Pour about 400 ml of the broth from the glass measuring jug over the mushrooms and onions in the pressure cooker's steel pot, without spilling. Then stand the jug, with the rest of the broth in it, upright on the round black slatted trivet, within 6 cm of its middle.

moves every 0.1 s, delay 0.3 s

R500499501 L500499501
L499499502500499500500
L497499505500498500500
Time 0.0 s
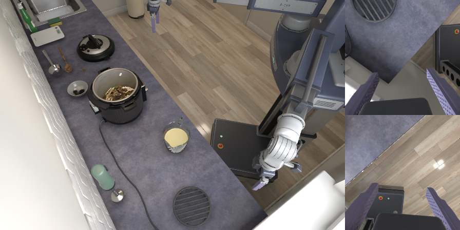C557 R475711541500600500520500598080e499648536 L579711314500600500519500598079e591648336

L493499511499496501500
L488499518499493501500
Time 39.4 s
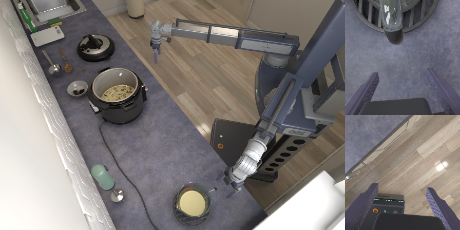C557 R475772541500600500520500598080e499710536 L561771320481598491456500590079e587710346

done
